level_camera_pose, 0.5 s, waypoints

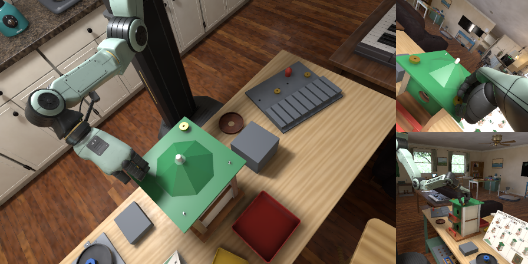R -275 573 244, 11 99 -9, 82 -14 -55, 14, tips 19 40 146, 30 77 148, 8 70 145, -13 48 76. Base. Camera 915, -15 85 51, 98 18 0
R431643311511599491582486445014t500500500i500500500m500500500r500500500 B500500500

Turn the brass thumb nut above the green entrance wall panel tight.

R432644312500600500600500502035t501487503i501505502m501513505r500500504
